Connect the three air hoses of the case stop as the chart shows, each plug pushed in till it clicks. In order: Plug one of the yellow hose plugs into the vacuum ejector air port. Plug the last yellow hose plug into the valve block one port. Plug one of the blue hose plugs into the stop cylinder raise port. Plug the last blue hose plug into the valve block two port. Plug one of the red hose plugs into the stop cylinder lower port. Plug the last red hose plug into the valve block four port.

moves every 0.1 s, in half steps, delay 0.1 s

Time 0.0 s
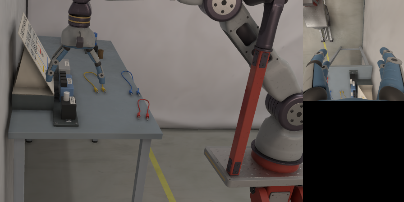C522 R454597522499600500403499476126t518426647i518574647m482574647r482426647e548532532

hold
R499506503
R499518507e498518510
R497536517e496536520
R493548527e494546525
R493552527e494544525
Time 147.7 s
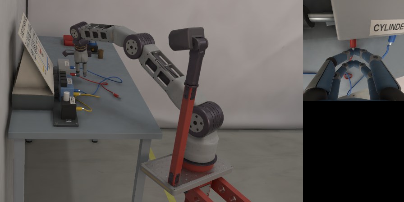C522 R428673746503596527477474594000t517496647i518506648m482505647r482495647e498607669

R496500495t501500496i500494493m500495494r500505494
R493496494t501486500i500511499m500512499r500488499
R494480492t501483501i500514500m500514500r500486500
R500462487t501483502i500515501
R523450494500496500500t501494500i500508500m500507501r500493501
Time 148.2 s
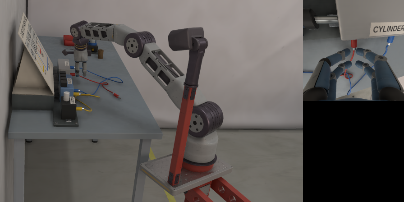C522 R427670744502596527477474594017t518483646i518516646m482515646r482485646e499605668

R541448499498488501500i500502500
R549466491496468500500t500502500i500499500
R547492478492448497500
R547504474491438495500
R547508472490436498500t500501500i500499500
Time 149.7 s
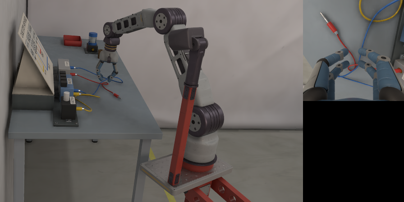C522 R463668726493600504402494482022t519481646i518519646m482519646r482481646e526574658

R536508477501444493500
R530508480501452493500
R524504485502464495500
R515504489501476497500
R508502494499488498500
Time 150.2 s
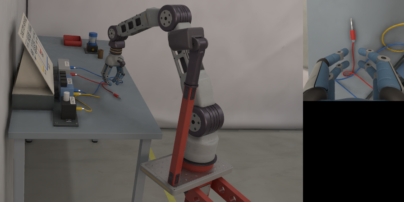C522 R471670720497600503419500442022t519481646i518519646m482519646r482481646e531570654

hold
hold
hold
hold
R508510490
R516520477499498498500
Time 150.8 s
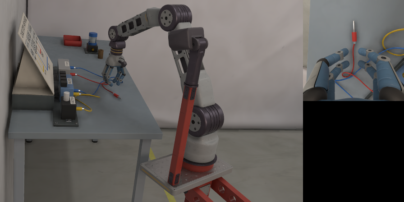C522 R472671719498600503421500439022t519481646i518519646m482519646r482481646e531569654

R522528466497496497500
R523534463496496495500
R518534472
R510534482497498499500
R505528491
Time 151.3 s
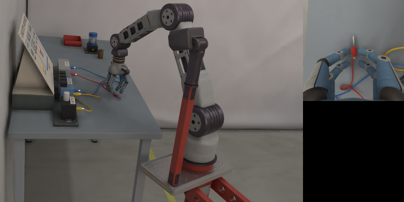C522 R477678712500600501422500437022t519481646i518519646m482519646r482481646e532568652

R503522497
R500512500
hold
R500502500
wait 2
Rt500503500i500497500m500498500r500503500
Rt500505500i500496500m500496500r500504500
hold
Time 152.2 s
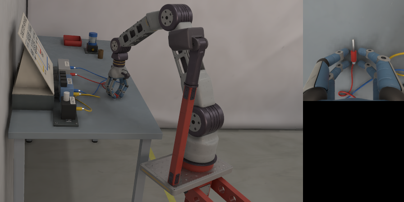C522 R477682711500600500423500437021t519482646i518519646m482519646r482481646e531569653

Rt500505500i500496500m500496500r500504500
Rt500505500i500496500m500496500r500504500
Rt500502500i500496500m500496500r500504500
Rt500499500i500501500m500496500r500504500
Rm500496501r500504501
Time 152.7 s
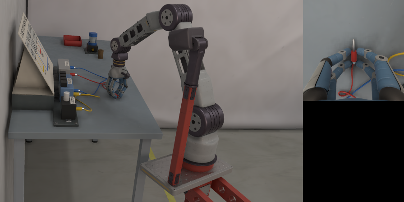C522 R477682711500600500423500437012t519487647i518515647m482513646r482488646e531569653

Rm500496501r500504501
Rt500504498i500494498m500496498r500504498
Rt500512495i500483493m500485492r500515492
Rt500519492i500474488m500476486r500524486
R500492500t500520491i500473486m500474485r500527485
